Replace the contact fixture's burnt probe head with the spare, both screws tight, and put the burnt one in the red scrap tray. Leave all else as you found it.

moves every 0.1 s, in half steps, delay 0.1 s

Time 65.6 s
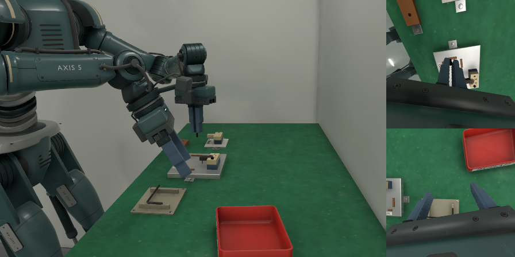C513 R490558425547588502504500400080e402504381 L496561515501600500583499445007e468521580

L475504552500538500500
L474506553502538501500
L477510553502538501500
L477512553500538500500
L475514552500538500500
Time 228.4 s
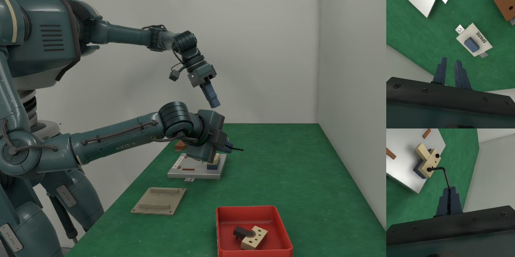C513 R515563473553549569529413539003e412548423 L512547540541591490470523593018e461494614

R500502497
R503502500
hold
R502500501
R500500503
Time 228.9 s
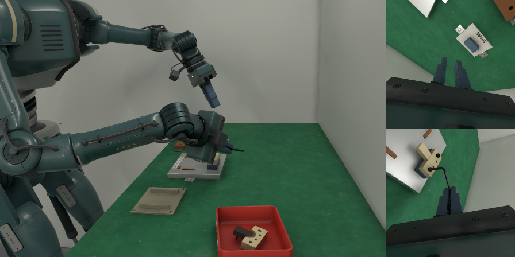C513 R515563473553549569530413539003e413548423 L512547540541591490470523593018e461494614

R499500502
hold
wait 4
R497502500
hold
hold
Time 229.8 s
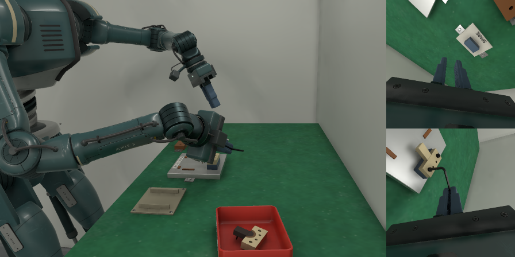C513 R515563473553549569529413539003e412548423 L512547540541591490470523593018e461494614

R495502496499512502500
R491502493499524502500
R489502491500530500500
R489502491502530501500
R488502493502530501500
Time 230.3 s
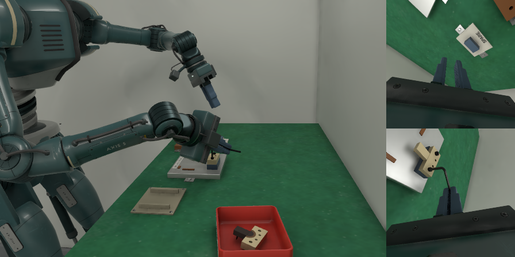C513 R513563472565549558536413533003e405552425 L512547540541591490470523593018e461494614

R488502493502530501500
R487502495502530501500
R488502496499528502500
R491502498499518502500
hold
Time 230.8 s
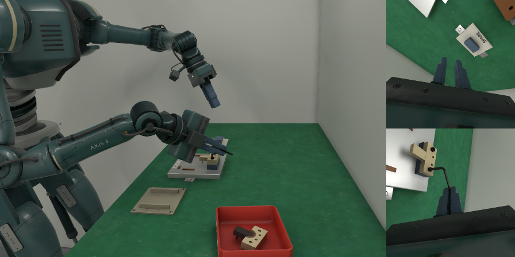C513 R511563469578549538543413522003e397557433 L512547540541591490470523593018e461494614

hold
hold
Re503492477
Re506484454
R499500502e509478446
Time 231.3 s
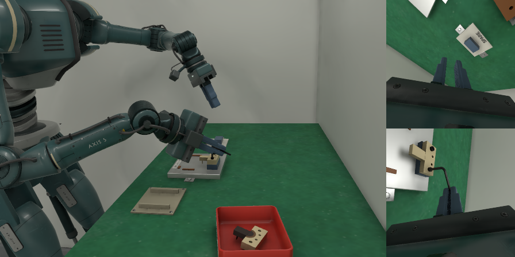C513 R511563469579549538544413522003e397555429 L512547540541591490470523593018e461494614

Re511476447
R496500502500506500500e503490474
R491500498500518500500e486512517
R488500499502526501500e477524546
R487502497502528501500
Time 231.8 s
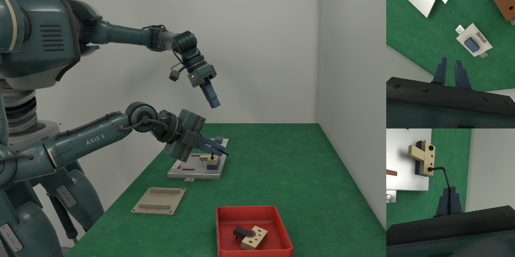C513 R510563469582549530545413518003e397554424 L512548540541591490470523593018e461494614

R486502499500528500500
R486502499500528500500
R487502500502528501500
R486502502502526501500
R484502500502526501500
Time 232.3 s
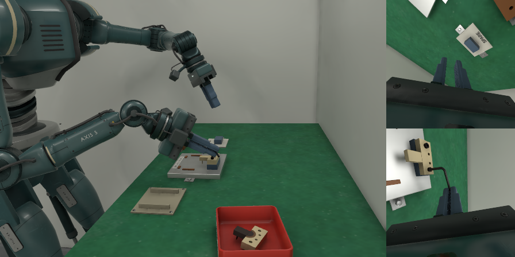C513 R507563468587548508548412505003e391560441 L512547540541591490470523593018e461494614

R483502502502528501500e485504555
R486502502500522503500e493502532
hold
hold
hold
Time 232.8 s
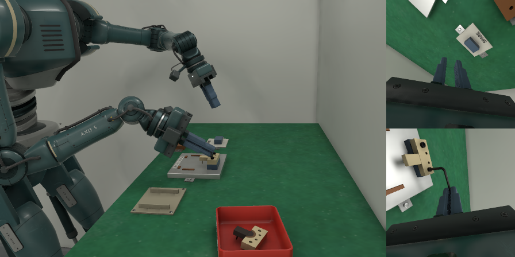C513 R505563467587548493548412497003e389561452 L512548540541591490470523593018e461494614

R498502503502498501500
R498502503502494501500
R500502503502490501500
R503500502502486501500
R504498501500486500500
R504496501500486500500
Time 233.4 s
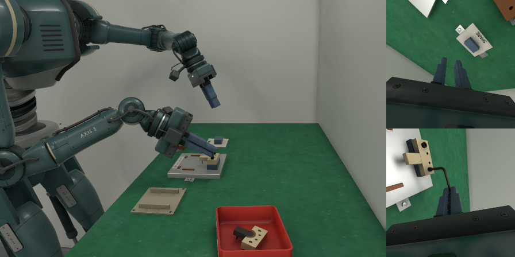C513 R506563467587549499549413500003e389561448 L512547540541591490470523593018e461494614

R504490501
R503484502500494500500
R505484507500490500500
R510488510500480500500
R516488515500472500500
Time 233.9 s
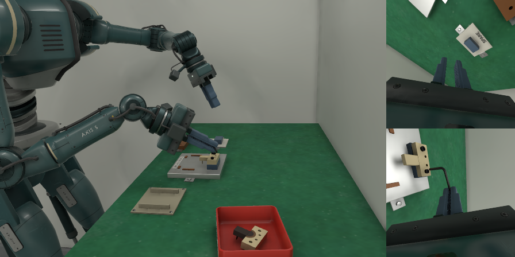C513 R507560469587549508548413505003e392560443 L512547540541591490470523593018e461494614

R517490521500466500500
R517492524500462500500
R518494522500462500500e539466431
R517496521502462501500
R516496522502462501500
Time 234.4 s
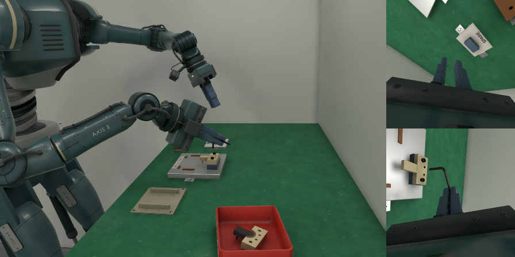C513 R512558474580549535544413521003e401554427 L512547540541591490470523593018e461494614

R516496522503462500500
R514496521501464498500
R512500520500464500500
R512502520499464502500
R512502520502464501500
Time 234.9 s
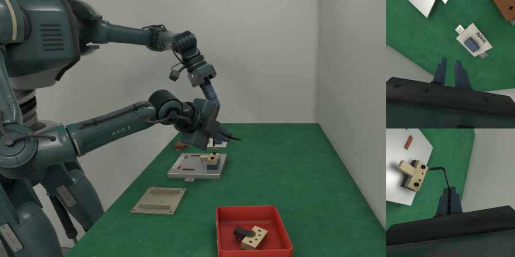C513 R515558480563549561534413535003e412544416 L512547540541591490470523593018e461494614

R511504519502468501500
R506506515500476500500
R503506510500486500500
R500506503
R502504501
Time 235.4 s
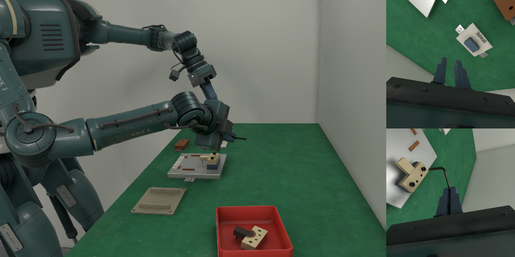C513 R517559484548549573526413541003e421539417 L512547540541591490470523593018e461494614

R500504500
hold
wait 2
R499502502
R498506503498498499500
R498510503
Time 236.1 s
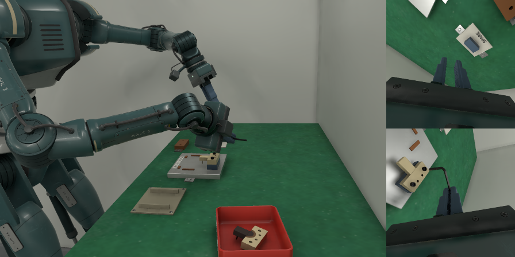C513 R517560484548549573526413541003e421540418 L512547540541591490470523593018e461494614

R499512502
R499510502
R500506500
R500504500
R500504500
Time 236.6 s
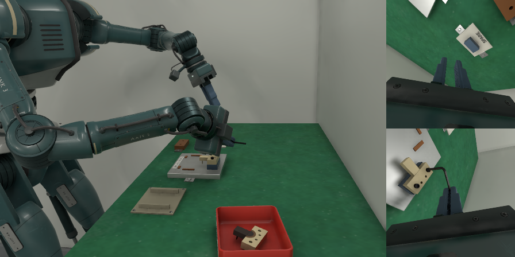C513 R517562484547549573526413542003e420540418 L512547540541591490470523593018e461494614

hold
R502502501
R499502502498500499500
R497502500
R497502498
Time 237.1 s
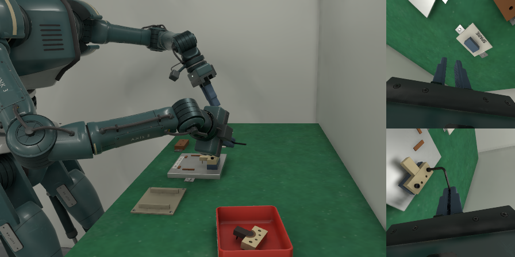C513 R517563484548549573525413542003e420541418 L512547540541591490470523593018e461494614

R498504496
R501504498
hold
R503500500
R503498502
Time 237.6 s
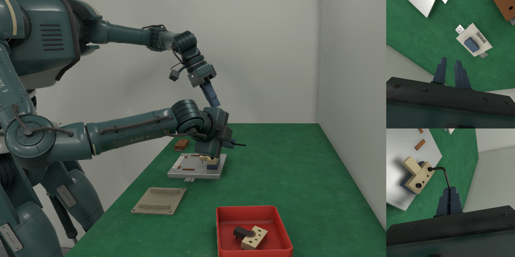C513 R517563484548549573525413542003e420541418 L512548540541591490470523593018e461494614

R502500501
R499500502
R498500499
hold
hold
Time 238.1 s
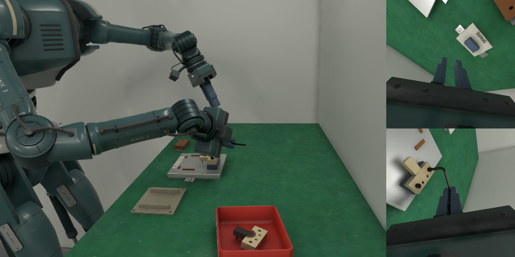C513 R517563484548549573525413542003e420541419 L512547540541591490470523593018e461494614

R497502495500512500500
R493502489500526500500
R491500488500532500500
R490500490500530500500
R492500491500530500500
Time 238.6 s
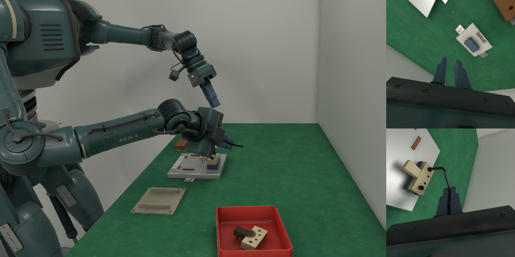C513 R516563482561549563532413537003e415543417 L512547540541591490470523593018e461494614

R489502491500530500500
R489502491500530500500
R489502494502528501500
R492500497502518501500
R496500499499506502500
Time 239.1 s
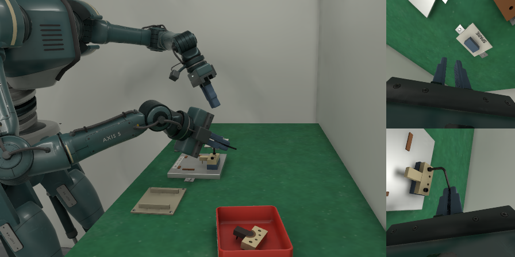C513 R514563480576548544541412526003e406550423 L512548540541591490470523593018e461494614

hold
hold
Re502496491
Re508490481
Re509484472
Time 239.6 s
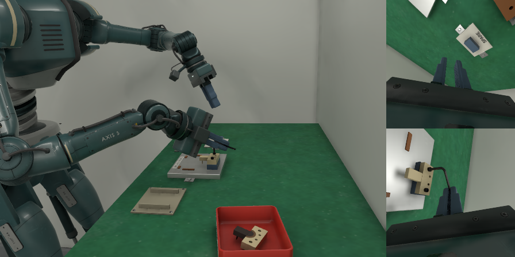C513 R514563480576548543541413526003e405551424 L512548540541591490470523593018e461494614

R497500500500500500500e510484475
R496500499500510500500e493506505
R490500497500520500500e478526538
R488500496499526502500
R485500496499528502500
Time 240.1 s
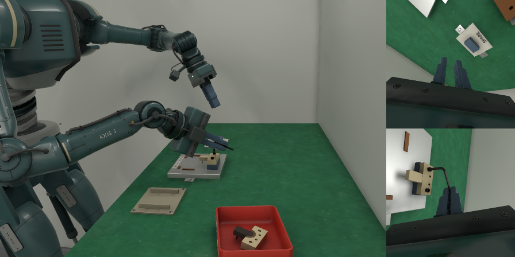C513 R513563479580548535543412521003e404552424 L512547540541591490470523593018e461494614

R485500496502528501500
R486502499502528501500
R486502499500528500500
R484502500502528501500
R483502499500526503500
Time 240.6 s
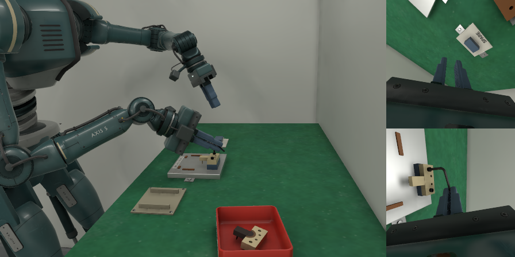C513 R510563478587547511547412509003e397558440 L512548540541591490470523593018e461494614

R483502499500526503500
R486502502502518501500e489504534
Re495502509
hold
hold
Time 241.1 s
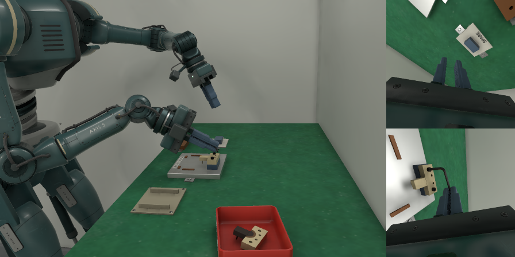C513 R508563477588547497547412501003e394560451 L512548540541591490470523593018e461494614

hold
R496502502500496503500
R498502503500494503500
R500500503502490501500
R503500502502486501500
R506500502500484500500
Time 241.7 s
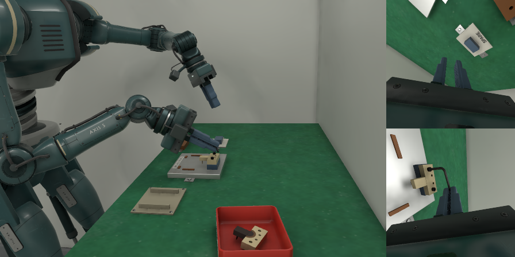C513 R508563477588548502548412503003e394560449 L512548540541591490470523593018e461494614

R506496502500486500500
R504492501500490500500
R503486500498494499500
R497484498496492499500
R494488495489488501500
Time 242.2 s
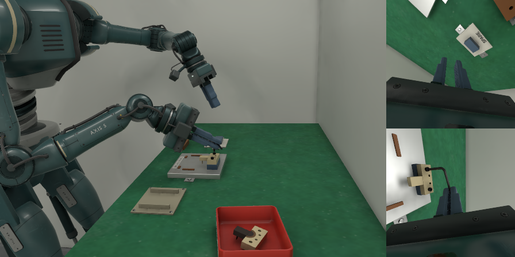C513 R509561477587548510547412509003e396559443 L512547540541591490470523593018e461494614

R489490491482482501500
R484492488476476502500
R483494486473474502500
R484494485472472501500e510474432
R483494486472472501500e510472432
